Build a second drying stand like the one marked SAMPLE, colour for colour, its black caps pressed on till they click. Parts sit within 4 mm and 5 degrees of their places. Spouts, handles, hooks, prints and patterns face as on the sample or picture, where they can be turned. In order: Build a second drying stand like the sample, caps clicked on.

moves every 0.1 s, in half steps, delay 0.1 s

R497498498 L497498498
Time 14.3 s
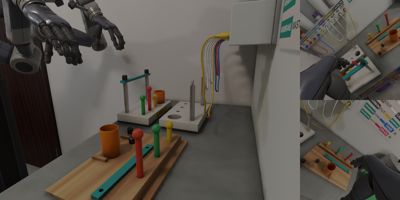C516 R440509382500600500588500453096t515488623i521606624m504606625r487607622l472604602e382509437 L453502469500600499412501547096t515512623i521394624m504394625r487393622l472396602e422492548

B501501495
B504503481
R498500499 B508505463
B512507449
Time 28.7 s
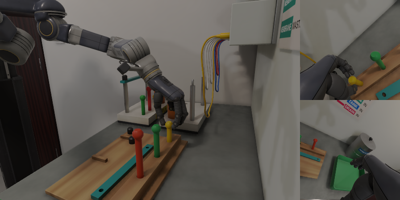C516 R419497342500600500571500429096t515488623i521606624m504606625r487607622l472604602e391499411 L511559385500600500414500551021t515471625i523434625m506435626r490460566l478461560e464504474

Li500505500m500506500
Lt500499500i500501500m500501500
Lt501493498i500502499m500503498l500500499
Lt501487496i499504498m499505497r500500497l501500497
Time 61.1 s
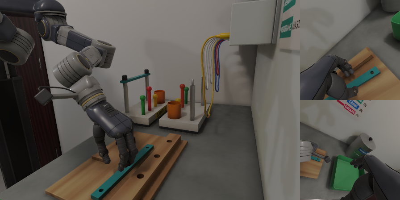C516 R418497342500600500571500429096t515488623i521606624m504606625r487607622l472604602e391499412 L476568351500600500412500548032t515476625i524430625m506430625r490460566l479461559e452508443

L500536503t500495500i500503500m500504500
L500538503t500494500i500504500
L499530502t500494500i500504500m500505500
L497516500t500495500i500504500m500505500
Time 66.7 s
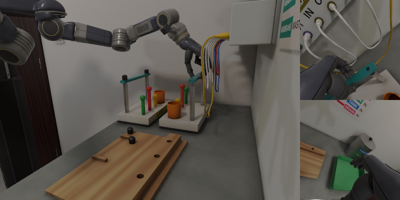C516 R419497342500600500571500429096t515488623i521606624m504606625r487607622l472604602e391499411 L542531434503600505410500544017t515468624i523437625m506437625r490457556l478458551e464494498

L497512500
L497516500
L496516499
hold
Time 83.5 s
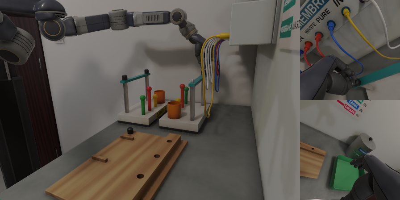C516 R419497342500600500571500429096t515488623i521606624m504606625r487607622l472604602e391499412 L558526466500600500404500526000t515458623i524450625m505451624r490459561l479460555e461468506

hold
hold
Lm500500501
hold
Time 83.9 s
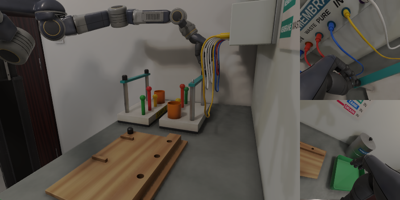C516 R419497342500600500571500429096t515488623i521606624m504606625r487607622l472604602e391499412 L558526466500600500404500527000t515458623i524450625m505451624r490459561l479460555e461466506

hold
hold
Le504522501
Le504538505
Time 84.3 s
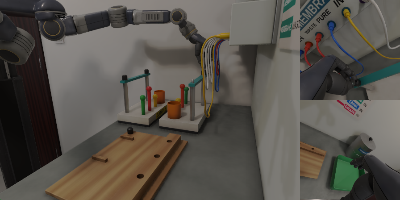C516 R419497342500600500571500429096t515488623i521606624m504606625r487607622l472604602e391499412 L558526466500600500404500527000t515458623i524450625m505451625r490459561l479460555e461468506

Le505542503
R497498500 Le504544501
Le504546498
Le503544495
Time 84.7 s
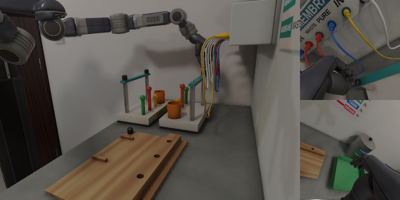C516 R419497342500600500571500429096t515488623i521606624m504606625r487607622l472604602e391498412 L558526467500600500404500526000t515458623i524450625m505451625r490459561l479460555e462477508

Re500500500 Lm501500500e504544491
Le506544485
Le505542482
Le503538482
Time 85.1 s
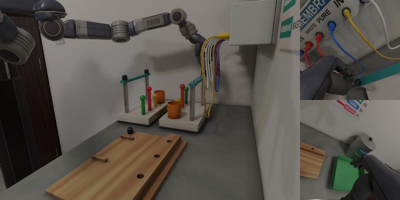C516 R419497342500600500571500429096t515488623i521606624m504606625r487607622l472604602e391498412 L558526466500600500404500526000t515458623i524450625m506451625r490459561l479460555e462486506

L496498499e503538478
Le503536475
Le505532472
L496498499500500500500e503534468
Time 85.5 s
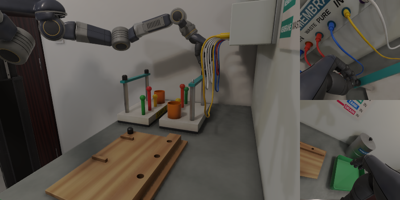C516 R419497342500600500571500429096t515488623i521606624m504606625r487607622l472604602e391498412 L558526467500600500404500526000t515458623i524450625m506451625r490459561l479460555e463494502

Le504530466
Le502526465
Le502526462
L492490497t500498499i499500500m500499500e503518468
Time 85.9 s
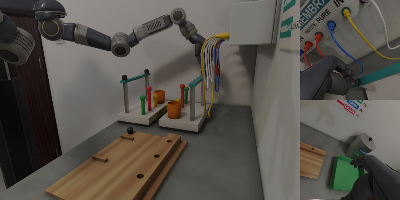C516 R419497342500600500571500429096t515488623i521606624m504606625r487607622l472604602e391498412 L558526467500600500404500526000t515458623i524450625m506451625r490459561l479460555e463501495

L486474492500502500500t500505500i500494501m500492501r500500502l500500501
L471462482t500515501i501485501m500485501r500501503l500500503
L443468463500504500500t500519501i501484501m500481501r500501505
L422484448500506500500i500485499m500485500r500501503
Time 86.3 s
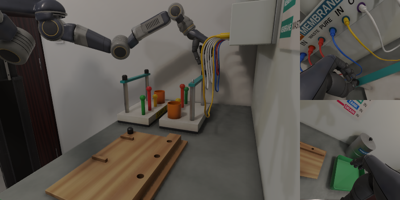C516 R419497342500600500571500429096t515488623i521606624m504606625r487607622l472604602e391498412 L551520462500600500404500528018t515470624i525438626m506437625r490460564l479460558e462504494

L414502442500506500500i499492499m500492500r500500502l500500502
L411514443500508500500t500502500
L411524443500508503500
L414532442500508503500e473548496
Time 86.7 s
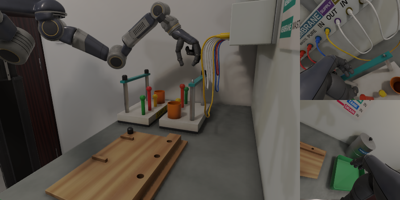C516 R419497342500600500571500429096t515488623i521606624m504606625r487607622l472604602e391498412 L533522449501600500406500533033t515477624i524430625m506430625r490460566l478461559e457517494

L414538442500510500500e469548495
L414542445500510500500e467550492
L418544446499510502500e466548489
L418546446499510502500e465544488
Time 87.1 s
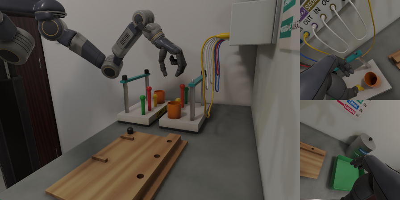C516 R419497342500600500571500429096t515488623i521606624m504606625r487607622l472604602e391499412 L515532437501600500408501540033t515477624i524430625m506430625r490460566l478461560e449528493

L419548448500510500500
L418550450502508501500
L419550451500508503500
L420552454499508502500
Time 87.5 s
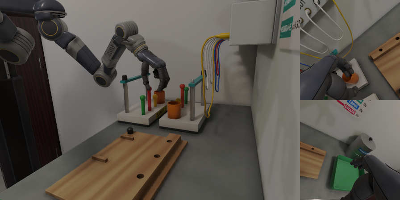C516 R419497342500600500571500429096t515488623i521606624m504606625r487607622l472604602e391498412 L498543425500600500411500545033t515477624i524430625m506430625r490460566l478460560e440537489

L420556457500508500500
L424560462500508500500e447536495
L434566466500508500500
L445566474500506500500
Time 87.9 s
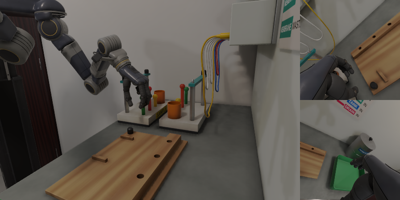C516 R419497342500600500571500429096t515488623i521606624m504606625r487607622l472604602e391498412 L482556417500600500414500551033t515477624i524430625m506430625r490460566l478460560e427546488

L465556483
L483540493500502500500
L494520498
hold
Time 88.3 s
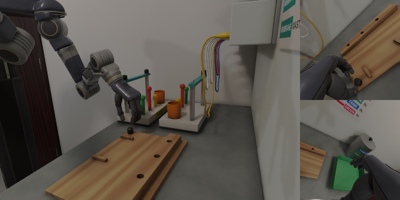C516 R419497342500600500571500429096t515488623i521606624m504606625r487607622l472604602e391498412 L477566414500600500415500552033t515477624i524430625m506430625r490460566l478461560e419550488

hold
hold
hold
hold
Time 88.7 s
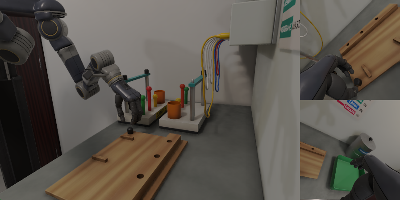C516 R419497342500600500571500429096t515488623i521606624m504606625r487607622l472604602e391498412 L478566414500600500415500552033t515477624i524430625m506430625r490460566l478460560e419550488

L499498502
hold
hold
hold
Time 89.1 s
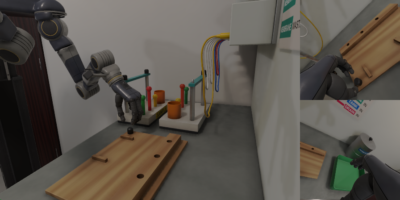C516 R419497342500600500571500429096t515488623i521606624m504606625r487607622l472604602e391498412 L478566414500600500415500552033t515477624i524430625m506430625r490460566l478460560e419550488

L500512500
L501524498500502500500
L501530498
L498530499t500495500i500503500m500504500
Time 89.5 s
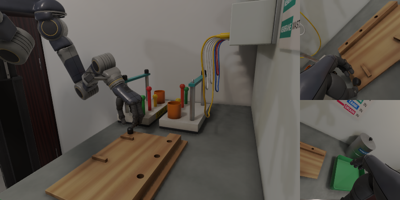C516 R419497342500600500571500429096t515488623i521606624m504606625r487607622l472604602e391498412 L479570414500600500415500553033t515477624i524430625m506430625r490460566l478460560e417551488

L497524500i500504500m500505500
L497518500t500495500i500504500m500505500
Lt500496500i500504500m500505500
L497502500t499496500i500504500m500505500
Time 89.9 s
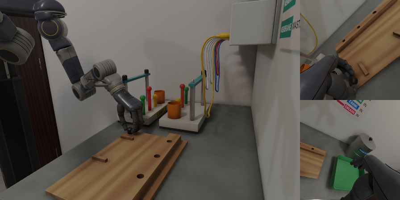C516 R419497342500600500571500429096t515488623i521606624m504606625r487607622l472604602e391498412 L478574414500600500415500553022t516472624i524434625m506435625r490460566l478460560e414552487

Lt499496500i500504500m500505500
Lt500496500i500504500m500505500
Lt500501500i500504500m500500499
Lt500499500i500501500m500502499
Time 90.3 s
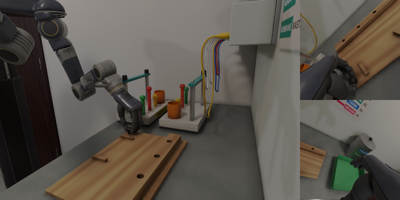C516 R419497342500600500571500429096t515488623i521606624m504606625r487607622l472604602e391498412 L479574414500600500415500553017t515470625i524438625m506439626r490460566l478460560e414552487

Lt500492498i499502499m500504498r500500499l501500499
Lt501485496i499504499m500507498r500500497l501500497
L497494500
L497478500i499505498r500500497
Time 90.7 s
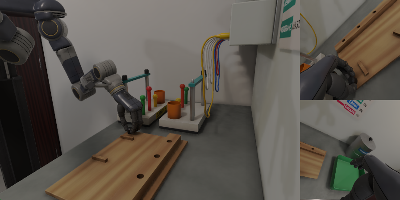C516 R419497342500600500571500429096t515488623i521606624m504606625r487607622l472604602e391498412 L478574414500600500415500553015t515468624i524438626m507439626r490460564l479460557e414552487

L502458501i499506498m499507497r500500497l500500498e534488504
L517438507500498500500l500500498e555478504
L535424517500496500500r500500497l500500498e568470504
L552420524500496500500r500500497l500499498e574464503
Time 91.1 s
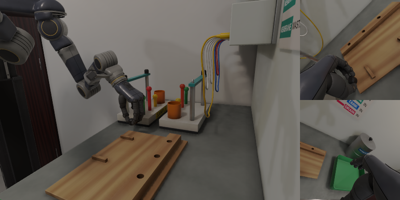C516 R419497342500600500571500429096t515488623i521606624m504606625r487607622l472604602e391498412 L483562416500600500414500552014t515468624i523439625m506439625r491460561l479460555e424547488

L561424528500496500500e573460504
L567426530500496500500r500499497l500499498
L569428531500494500500
L572430530500494500500
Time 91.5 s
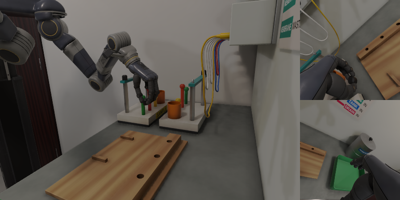C516 R419497342500600500571500429096t515488623i521606624m504606625r487607622l472604602e391499412 L498546423500600500413500549014t515468624i523439625m506439625r491459557l479459552e439538489

L573432529500494500500r499499499l500499498
L575434528500494497500
L577434527500494497500
L577436519500494500500r500498499e552432495
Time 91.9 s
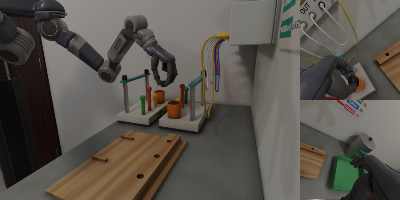C516 R419497342500600500571500429096t515488623i521606624m504606625r487607622l472604602e391499412 L515532429500600500411500545014t515468624i523439625m506439625r490458556l478458551e451526489

L578438508500494500500t500486496i499506498m500507497
L577446488t501485495i499507498m500508497
L568458469500496497500t501483494i499508497
L545480460m500509497
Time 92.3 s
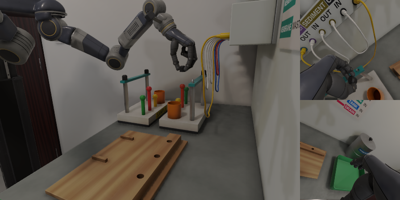C516 R419497342500600500571500429096t515488623i521606624m504606625r487607622l472604602e391499412 L532521427499600500409499542014t515468624i524439625m506439625r490457556l478458551e461511483

L522498462t501484495
L506504477501498498500m500509496
Lt500489497i499505499m500507497
Lt501488497
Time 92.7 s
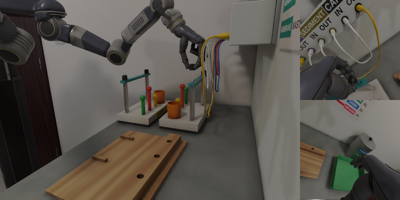C516 R419497342500600500571500429096t515488623i521606624m504606625r487607622l472604602e391499412 L536521422500600500409500541014t515468624i524439625m506440626r490457556l478458551e462508478

L496500499
hold
L497502498
L500516500496500502500
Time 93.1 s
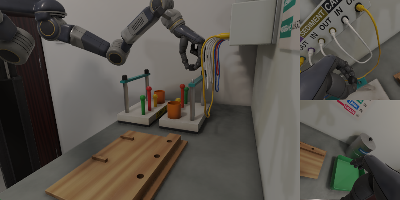C516 R419497342500600500571500429096t515488623i521606624m504606625r487607622l472604602e391498412 L536521422500600500409500540014t515469624i524439625m506440626r490457556l478458551e462508478

L503532500495500504500
L502532501496500502500
L497522500
L497514500500500500500
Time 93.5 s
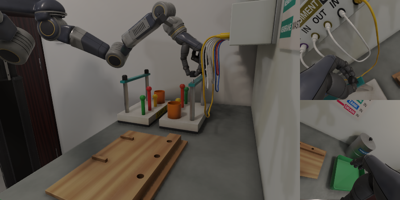C516 R419497342500600500571500429096t515488623i521606624m504606625r487607622l472604602e391498412 L536528422498600497409499541014t515469624i524439625m506440626r490457556l478458551e461511479

L496512499
L496510499
L496506499
L496504499
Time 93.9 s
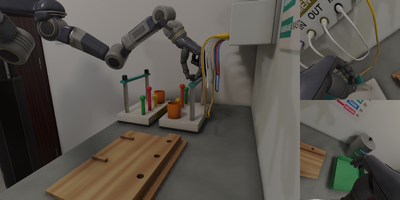C516 R419497342500600500571500429096t515488623i521606624m504606625r487607622l472604602e391498412 L536530422498600498409499540014t515469624i524439625m506440626r490457556l478458551e460513479

Lt501486496i499506498m500508497
hold
hold
Lt501485496i499506498
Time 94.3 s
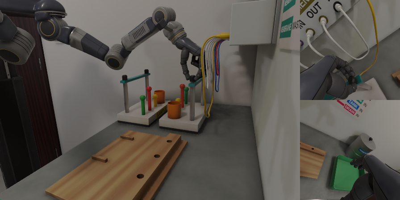C516 R419497342500600500571500429096t515488623i521606624m504606625r487607622l472604602e391498412 L536531422498600498409499540014t515469624i524439625m507440626r490457556l478458551e460513479

Lt502485495
L497500498t502484495i499507498m499509496
L497504498t501488496i499505498m499507497
L496504499t500496499i500502499m500502499
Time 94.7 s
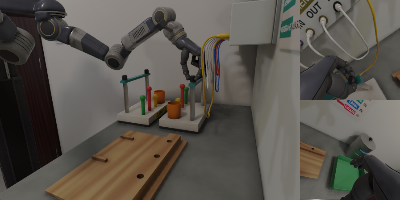C516 R419497342500600500571500429096t515488623i521606624m504606625r487607622l472604602e391498412 L536531422498600498409499541014t515469624i524439625m506440626r490457556l478458551e460513479

Lt500501500i500499500m501499500
Lt500502500i500497500m501497500
Lt500503500i500496500m500497500
L497494500t501504500i500495500m500496500
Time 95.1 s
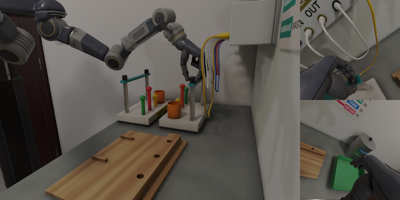C516 R419497342500600500571500429096t515488623i521606624m504606625r487607622l472604602e391498412 L536531422498600498409499541019t514471624i524437625m507437626r490457556l478458551e460513479

L497492500m500494500r500502504l500502504
L497486500t501502500m500496500l500501503
L497482500m500498500r500502507l501502506
L497480500r500500504l501501503
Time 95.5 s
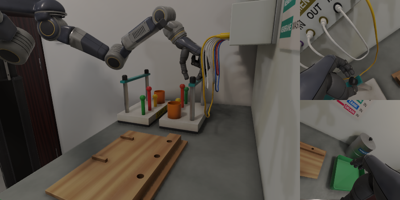C516 R419497342500600500571500429096t515488623i521606624m504606625r487607622l472604602e391498412 L536529421498600498409499541027t515474624i524433625m507432626r490459560l478460554e460512479

L496480499t500494500i499503501m500505500r500501506l501501505
L496484499501500498500i499504501m500506500
L496490499502500497500i500505500m500506500l500500503
Lt500495500i500507500m500506500e502494504
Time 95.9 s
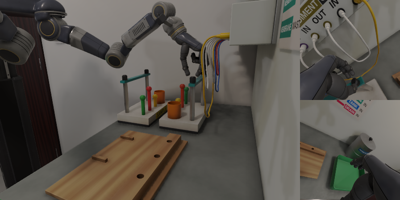C516 R419497342500600500571500429096t515488623i521606624m504606625r487607622l472604602e391498412 L536526421499600498409500541017t515469625i524437626m507437626r490460566l479461559e461511478

L494498501501500498500t500496500i500507500m500506500
L496500502501500498500t500495500i500506500m500506500
L496500502503500500500t500495500i500507499m500506499
L497500500t500495500i500507499m500506499
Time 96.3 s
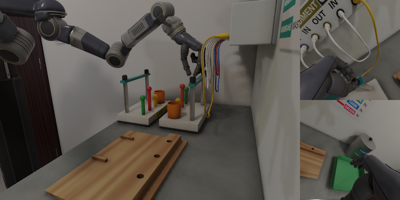C516 R419497342500600500571500429096t515488623i521606624m504606625r487607622l472604602e391498412 L536527422500600500409500541004t515464625i524445626m507445626r490460566l479461560e461511479

Lt500495500i500506500m500506500
Lt500495500i500503500m500503500
Lt500496498i499502499m499502499
Lt500491497i499504498m499504498r500500498l500500498
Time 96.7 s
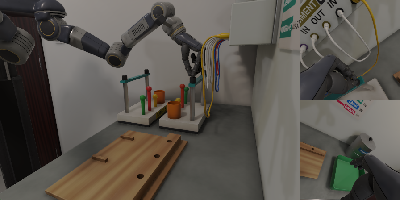C516 R419497342500600500571500429096t515488623i521606624m504606625r487607622l472604602e391498412 L536527421500600500409500541000t515459625i524450626m507449625r490460566l479461560e461511479

Lt500492497r500500497l501500497
Lt500495499i499502499m500502499r500500497
L496500499r500500497l501500497
L496506499
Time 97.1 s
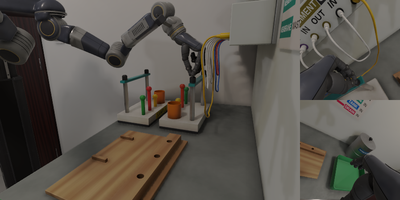C516 R419497342500600500571500429096t515488623i521606624m504606625r487607622l472604602e391498412 L536527421500600500409500541000t515458624i523450625m506450625r490460563l479461557e461511479

L497512500r500499498l500499498
L496520502
L494528501500500500500t501489496i499506498m500504498
L497538500t501492497i499505499m500503499l500500501
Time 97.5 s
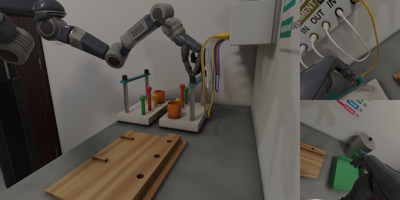C516 R418496342500600500571500429096t515488623i521606624m504606625r487607622l472604602e391498412 L536528421501600499409502541000t515458624i523450625m506451624r490459561l479460555e460512479

L499546502r500500501
L499552502
L500552503m500501501
L500548503
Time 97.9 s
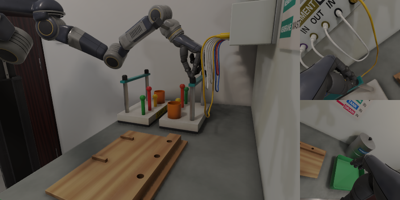C516 R417496342500600500571500429096t515488623i521606624m504606625r487607622l472604602e391499412 L535528421503600499409503541000t514459624i524451625m506452623r490459562l479460556e460513479

L502532504l500500501
L500514503
L500498503
L499486502
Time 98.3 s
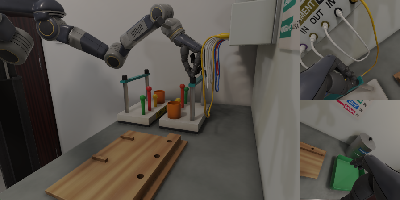C516 R419497341500600500571500429096t515488623i521606624m504606625r487607622l472604602e391499412 L536528421500600500409500541000t515459624i523451625m506452624r490459562l478460557e461511479

L496486502i499503499r500500501
L492488501t501491498
Lt501491497i499504498m499503498r499500500
Li499503498l500500499
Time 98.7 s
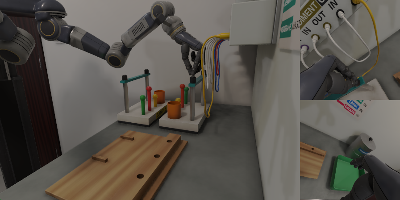C516 R419496342500600500571500429096t515488623i521606624m504606625r487607622l472604602e391498412 L536526421500600500409500541000t515458624i523450626m506451625r490459563l478460557e461511479

Lt501492497m500503499
Lt501487496i498506498m500505498
L498500499t501486495i498507498r500499499l501500499
L499508502t500494498i499503499m500502499r500499497l501499498
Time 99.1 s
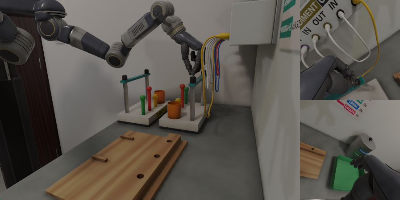C516 R419497342500600500571500429096t515488623i521606624m504606625r487607622l472604602e391498412 L536526421500600500409500541000t515457624i523450626m506451625r490459562l478460556e461511479

L499516502t500499499i500502499m499500500
L498518503i500501499r501500500l500501500
L496520502t501493497i499505498m499502499r500500502l500501502
L497524500t501492498m500502500
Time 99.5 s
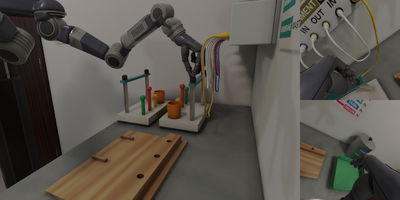C516 R418496342500600500571500429096t515488623i521606624m504606625r487607622l472604602e391498412 L536528422501600499409501541000t515458624i524449625m505452624r490459561l478460555e460512479

L499530502
L499536502
L500540503i499504499
L500544503
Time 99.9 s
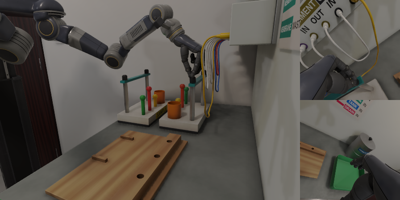C516 R418496342500600500571500429096t515488623i521606624m504606625r487607622l472604602e391498412 L536528421502600499409502541000t515459625i524451625m506453623r490459562l478460556e460513479

L500548503
L500552503
L500554503
hold
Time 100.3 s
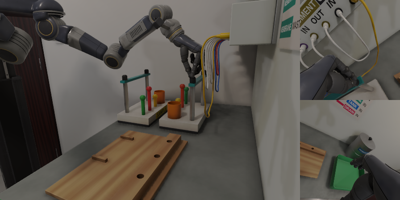C516 R417496342500600500571500429096t515488623i521606624m504606625r487607622l472604602e391499412 L536528421503600499409503541000t515458624i524451625m506453623r490459562l478460556e460513479

L502556504
L503558502
hold
hold
